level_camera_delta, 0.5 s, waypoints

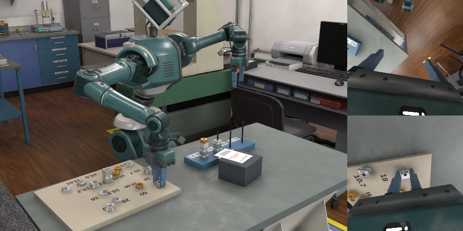R -57 646 1225, 0 100 0, 68 0 -73, 23. L 296 469 1877, 0 100 0, 41 0 91, 110. Base. Camera 678, 0 32 95, 100 1 0

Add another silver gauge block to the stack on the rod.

R528441530500500500496 L500500500 B500500500
